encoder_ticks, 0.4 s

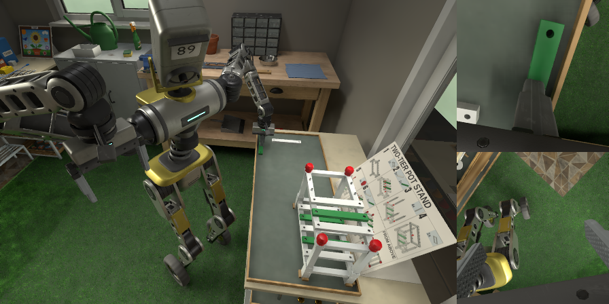R joints 20 128 16 117 -39 102 -148, 247 -320 473, 0 0 -100, 0 -100 0, 110. L joints 76 127 -132 129 57 -45 139, 81 441 32, 0 0 -100, -81 -58 0, 0. Torso joints 440. Base. Camera 651 -405 844, -53 54 -66, 72 69 -1
2277,3500,2232,3383,1601,3213,362,110,2915,3488,548,3515,2700,1531,3624,0,440,0,0,2048

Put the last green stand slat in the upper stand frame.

2278,3500,2232,3382,1602,3214,361,110,2906,3482,588,3508,2741,1517,3604,31,440,0,0,2048
